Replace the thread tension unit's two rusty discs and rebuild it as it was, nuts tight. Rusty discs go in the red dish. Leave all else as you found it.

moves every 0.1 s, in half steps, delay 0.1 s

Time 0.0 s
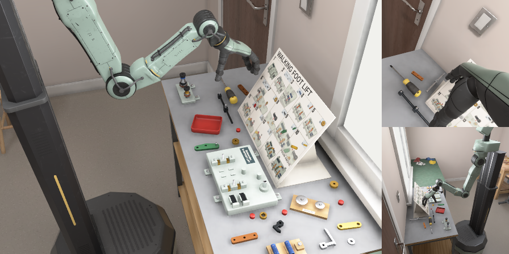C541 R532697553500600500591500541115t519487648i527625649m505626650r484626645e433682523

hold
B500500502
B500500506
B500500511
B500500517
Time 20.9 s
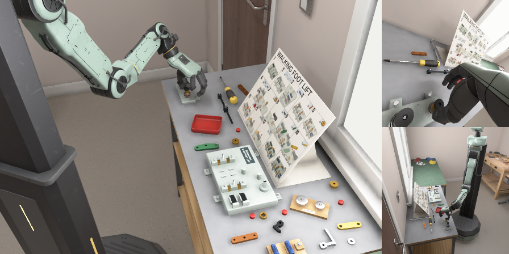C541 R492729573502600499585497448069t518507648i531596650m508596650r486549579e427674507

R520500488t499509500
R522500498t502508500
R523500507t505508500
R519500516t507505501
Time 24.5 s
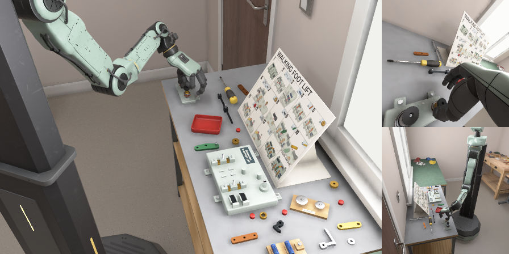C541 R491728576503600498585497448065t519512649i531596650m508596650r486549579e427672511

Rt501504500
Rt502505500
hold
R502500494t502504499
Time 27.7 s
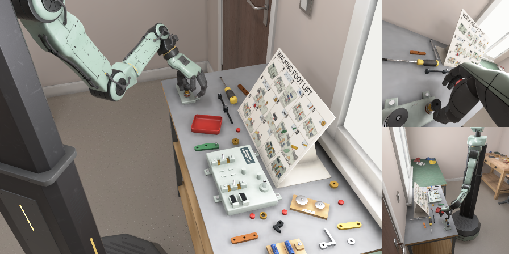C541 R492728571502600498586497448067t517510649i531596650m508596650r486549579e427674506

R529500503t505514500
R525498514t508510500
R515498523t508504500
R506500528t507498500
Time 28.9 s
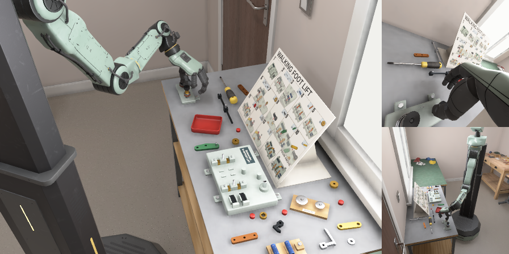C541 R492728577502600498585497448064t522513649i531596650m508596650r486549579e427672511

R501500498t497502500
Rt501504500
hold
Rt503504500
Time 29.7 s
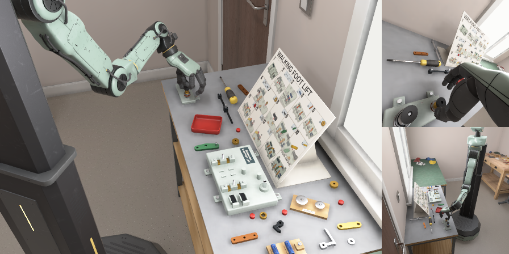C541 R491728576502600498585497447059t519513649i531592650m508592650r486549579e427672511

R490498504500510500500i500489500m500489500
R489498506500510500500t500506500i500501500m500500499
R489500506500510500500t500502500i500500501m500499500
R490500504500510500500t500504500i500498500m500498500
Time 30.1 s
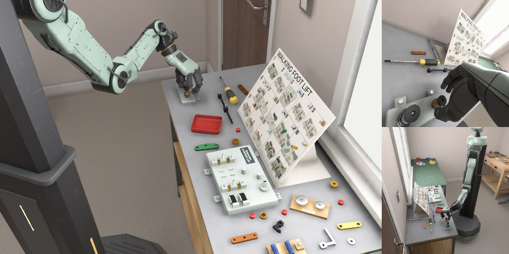C541 R489728577502600498581497442048t519516649i531584650m508583649r486549579e427670514

R491498505500510500500t500505500m500496501
R491498507500510500500t500509500i500496499m500496500
R493500508500508500500t500511500i500498500
R494502504500506500500t500512500m500499500
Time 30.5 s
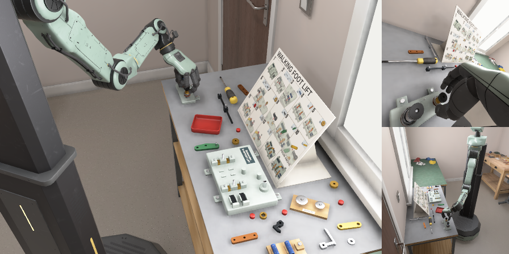C541 R487728579503600498576497436038t520523649i531580650m508580650r486549579e427668517

Rt500503500i500498500m500498500
Ri500499500m500500501
Rt500501500m500499500
Rt500506500i500496500m500496500
Rt500510500i500495500m500494500
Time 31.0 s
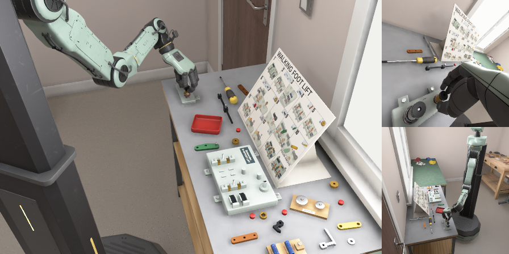C541 R486728579503600498575497434030t519529649i531578650m508578650r486549579e428668517

Rt500505500i500495500
Rt500505500i500497500m500497500
Rt500504499m500498499
Rt501509497i499496498m500496497r500500497
Rt501514496i499494498m500494497
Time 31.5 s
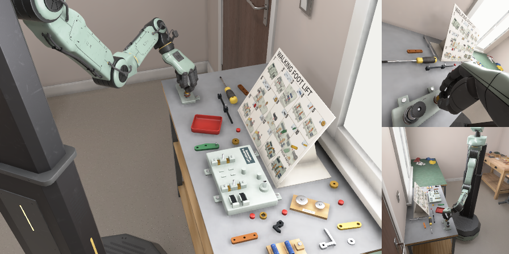C541 R486728579502600498575497434018t520536649i531573650m508572650r486549579e428668517

Rt501513496i499494498r500500496
R501498498500490500500t501514496i499493498r500500497
R501496498500478500500r500500497
R503494499500454500500r500500497
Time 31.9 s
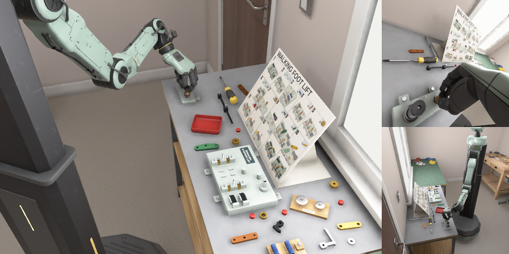C541 R486728579502600498580497440016t520537648i531573650m508572649r486549574e426670515

R503494499500430500500r500501497
R501494498502420501500
R501494498503420499500r500501497
R503496499501422498500
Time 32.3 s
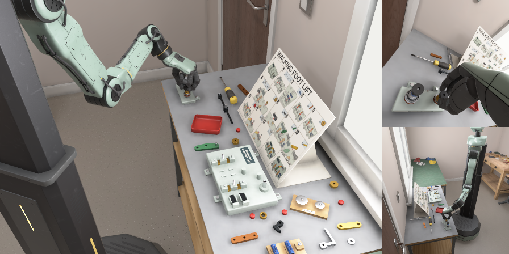C541 R486728579502600499600498492016t521537648i531572650m508571649r486550571e421678498

R502496501501426498500r500501497
R502496501502430501500
R502496501502434501500
R502496501503438499500
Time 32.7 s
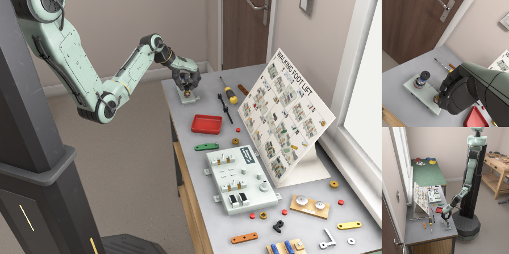C541 R486728579502600500590498544016t521537648i531572650m508571649r486551568e419682487

R502496501503440499500
R502496501502440501500
R502496501502442501500
R501496503502442501500
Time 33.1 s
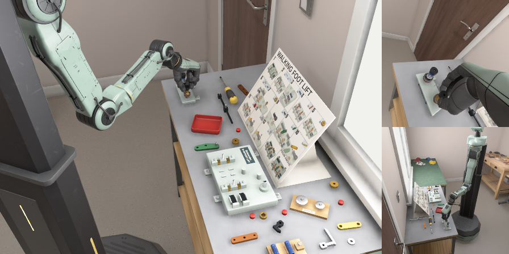C541 R486728579502600501561498579016t521537648i531572650m508571649r486551568e420683483

R501496503502442501500t499513496r500501499
R500496500501440503500
R500496500501440503500
R500496500501436503500
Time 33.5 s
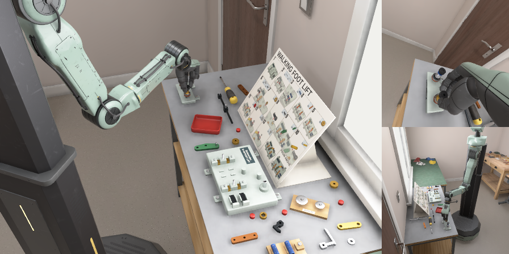C541 R486728579501600502521498598016t520537648i531572650m508572649r486552567e426681485

R500494500500434500500
R500496500500430500500
R500496500499426502500
R500494500499420502500
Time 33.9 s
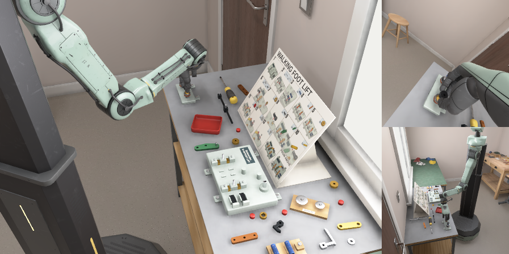C541 R486728579500600502469498595016t520537648i531572650m508572649r486552567e438676493

R498494499499416502500
R498492499499416502500
R498494499500422500500
R498500499498428499500
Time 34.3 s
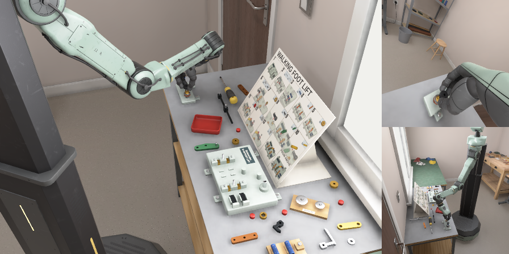C541 R486727579498600502419497559016t519538648i531572650m508572649r486552567e452665506

R500500500497440501500
R502498501499458502500
R500498500500476500500
hold
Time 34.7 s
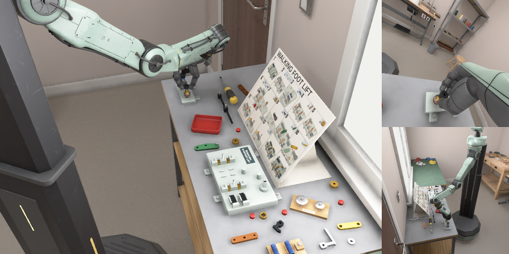C541 R486727579497600501404497528016t519537648i531572650m508572649r486552567e459655515

hold
hold
hold
hold
hold
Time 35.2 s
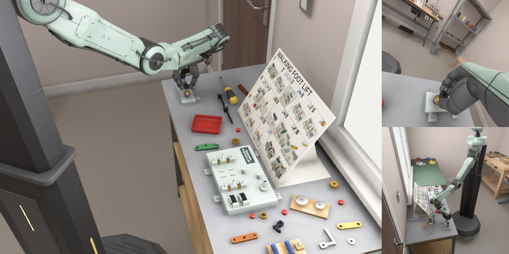C541 R486727579497600501404497528016t519537648i531572650m508572649r486552567e459655516

hold
R503482499
R503464499500502500500
R505464493500514500500
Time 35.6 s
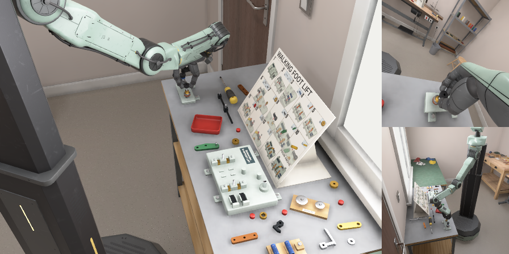C541 R487723579498600501404497529016t519537648i531572650m508572649r486552567e458656515

R508478486500530500500
R510490487500548500500
R508498490500560500500
R507500492500566500500
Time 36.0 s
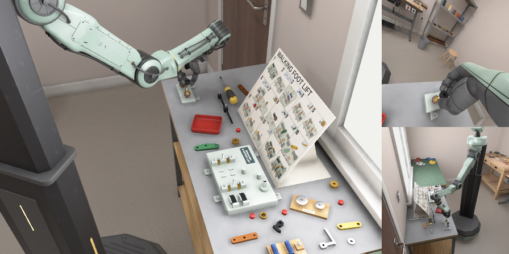C541 R488720577498600501419498558016t519538648i531572650m508572649r486552567e453665505

R508502490500568500500
R507504488500568500500
R510504487500568500500
R510504485502568501500
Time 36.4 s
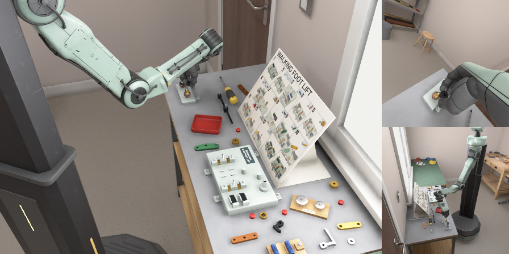C541 R490720574499600502459498591016t519538648i531572650m508572649r486552567e443674494

R510506485501568498500
R510506487501568498500
R509504488501568498500
R510504487500568500500
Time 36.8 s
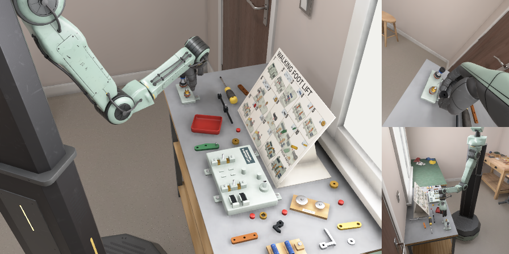C541 R493721571500600503510497599016t519538648i531572650m508572649r486552567e430680485

R510504487500568500500
R509506488499564497500
R509506488499562497500
R508506490499562497500
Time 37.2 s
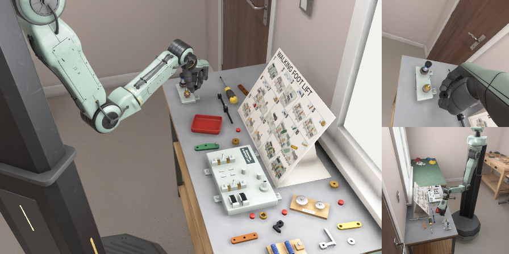C541 R495722568501600503556497583016t519538648i531572650m508572649r486552567e422683480

R507508492498562499500
R507510492498556499500
R507518492498546499500
R505532493498530499500
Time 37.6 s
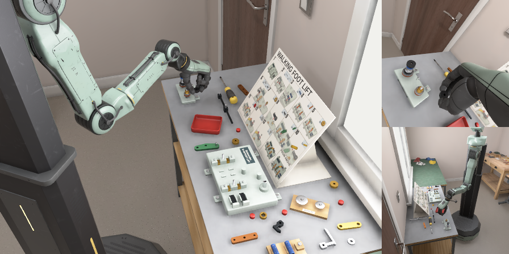C541 R497724566502600502585498553016t519538648i531572650m508572649r486552567e419683480

R503550497
R501560498t502512497i498493498m499495499
R501562498
R500550500t501505499i499497499m500498499
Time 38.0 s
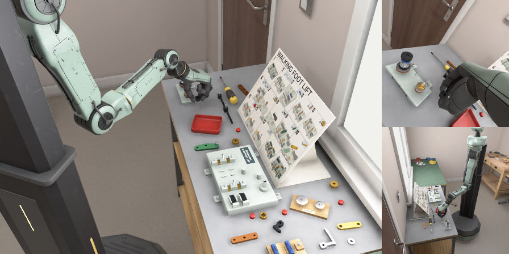C541 R497736566502600501588498548016t520538648i531573650m508572650r486552567e419683479

R498532499t499500500i501500500m501500500
R498516499t499499500m501501500
Ri500501500
Rt500499500m500501500
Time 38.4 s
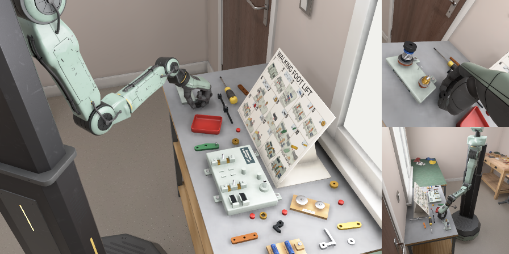C541 R497741566502600501588498548019t519536648i532574650m509573650r486552567e418683479

Ri499502499m500502499
Rt500495500i500506500m500507499r500499501
Rt500493500i500508500m500509499r500498506
R500490500t500493500i500506500m500506500
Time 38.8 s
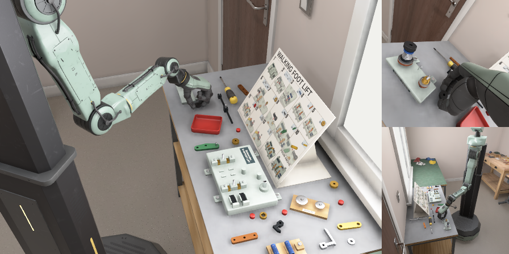C541 R497741566502600501588498548028t519532648i531579650m509579649r486550569e418683479

R500476500t500495500i500502500r500499506
R500458500t500501500m500499501r500499507
R500448500t500503500r500499506
R499442502
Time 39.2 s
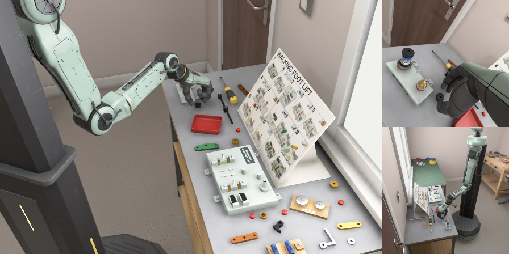C541 R497733566502600501588497548033t519529648i531582650m509581650r486549578e418683479

R496442505t500500501r500500502
R483456521500500500500t500503500i500496500m500496500
R467476541t500504500
R456492551t500502500i499500500m500499500
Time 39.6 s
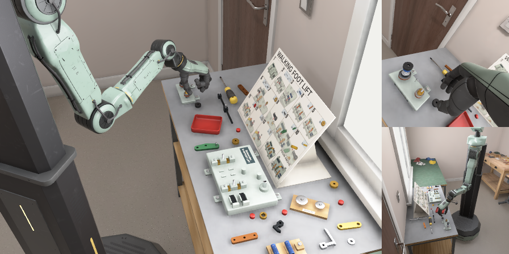C541 R493723570502600501588497548027t519532649i531579650m508578650r486549580e419683482

R455500553t500506499i499499500m500498499r500500499
R466510538t500501500i500498500m500499500r500499500
R482518519t500502500i500499500m500498500r500499500
R495516507t500498500m499500500r500500501
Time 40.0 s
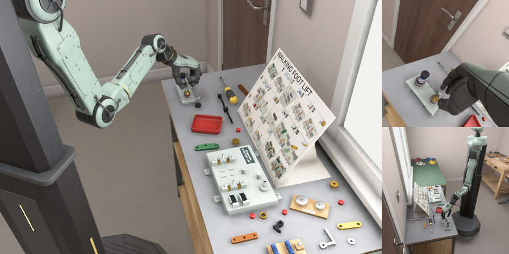C541 R486725578503600501588497548023t519535648i531577650m508577650r486548579e419682485

Rt500499500i501500500m500501500
R500500500t500501500i500499500m500501500
Rt500501500
Rm500499500
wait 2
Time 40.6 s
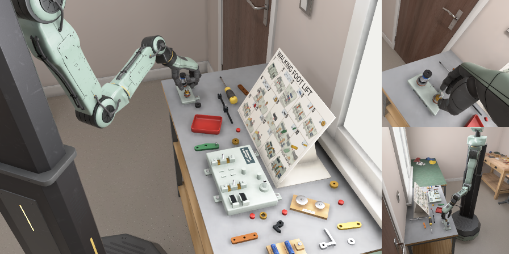C541 R486726579502600501588497548022t519535648i530577650m508577650r486548580e419682485

R501512503
R501526503t500501500i500499500m500498500
R499528502i501500500m500499500
R500524500t500504499i500498499m500498499r500500498
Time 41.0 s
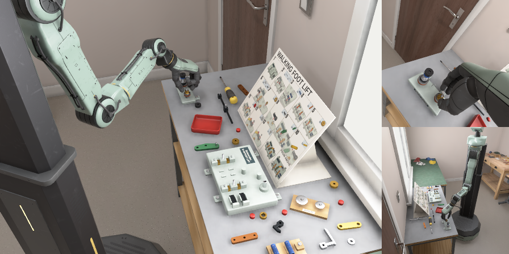C541 R486730579502600501588498548021t520536648i531576650m508575650r486548580e419682485

R500514500t500500501i500499500m500499500r500500499
Rt500499500i500501500m500500501
Rt500502500i500499500m500499500r500500499
Rt500502500i500500501m500499500r500500501
Rt500504500i500496500m500495499
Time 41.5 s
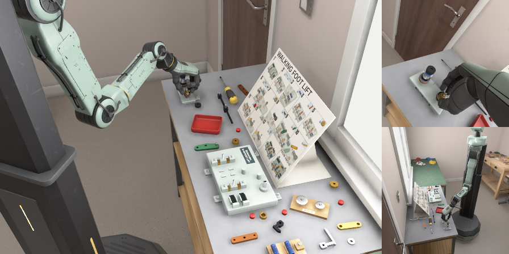C541 R486732579502600501588497548017t520538648i531575650m508574650r486548579e418682485

Rt500504500i500496500m500495500
Rt500504500i500494500m500495500
Rt500504500i500495500m500496500
Rt500504500i500495500m500495500
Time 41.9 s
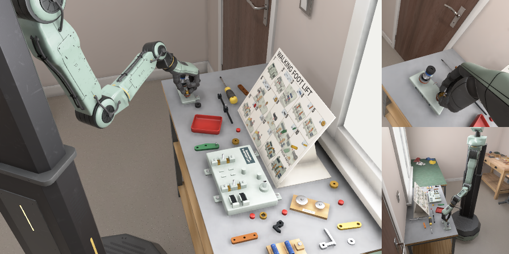C541 R486732579502600501588497548008t520542649i531570650m508569650r486548580e418682485

Rt500499500i500494500m500501500
Rt500502499i500499499m500499499
Rt500506498i499499499m500498498r500500497
Rt500506498i499501499m500498499r500500496
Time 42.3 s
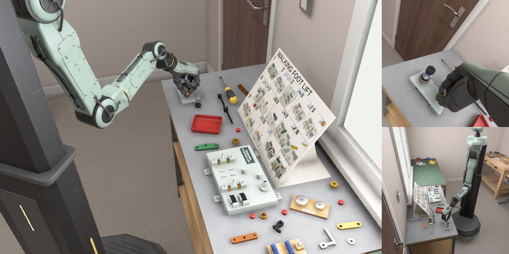C541 R486732579502600501588497548007t520542649i531568650m508568650r486548579e418682485

Rt500505499i499499500
Rt500504499m500498499r500500497
Rr500501497
hold
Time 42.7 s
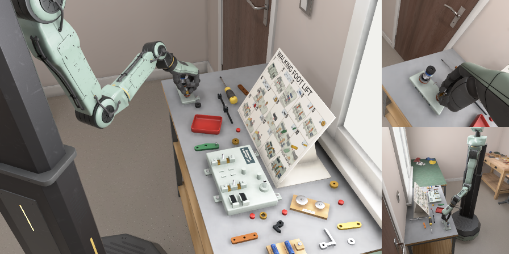C541 R486732579502600501588497548007t520543648i530569650m508569650r486549575e418682485

hold
R500484500
R500464500
R500448500
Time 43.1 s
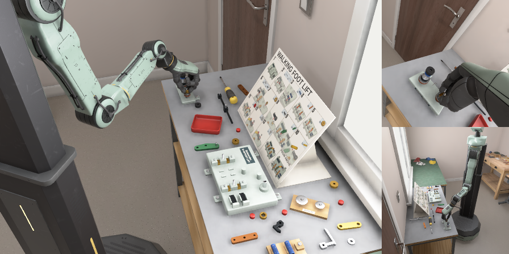C541 R486728579502600501588497548007t520543648i530569650m508569650r486549573e419682485

R505444504
R524460516
R546482531
R562504544
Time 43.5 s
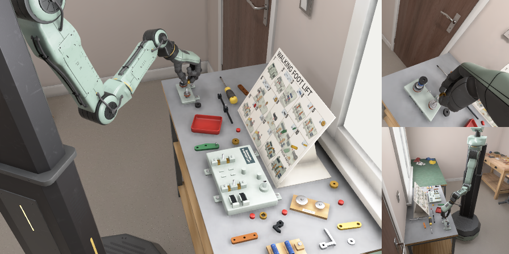C541 R491720582502600501588497548007t520543648i530569650m508569650r486549573e423680491

R571516549i500497499m499497499r500500499
R557528540
R537538525t500505499r500501498
R515550512
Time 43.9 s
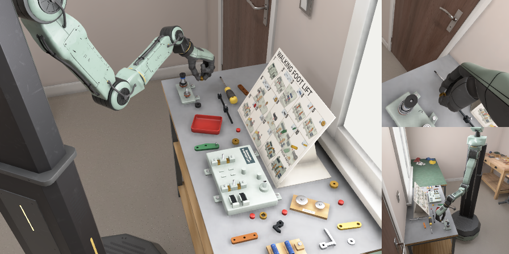C541 R503726591502600500588498548006t520543648i531568650m508568649r486550572e431676501

R503554503
R498558499
R499554497t500503499i499498499
R498540499t500501500i500499500m500499500
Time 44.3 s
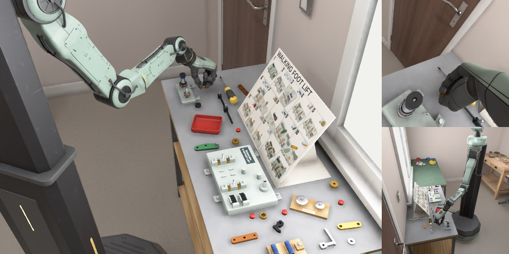C541 R504737591502600501588498548006t520543649i531568650m508568650r486550571e431675501

R500524500t500499500i500501500m500501500
R500510500
Rt500499500i500501500m500501500
Rt500499500i500502500m500502500
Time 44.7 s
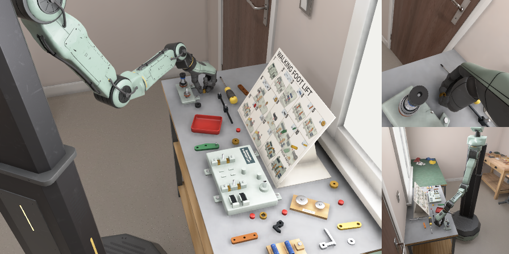C541 R504741591502600501588497548008t520542649i531569650m508569650r486550571e431675501

Rt500497500i500504500m500504500
Rt500493500i500507500m500507500r500499503
Rt500492500r500499505
R498486499t500493500r500499506
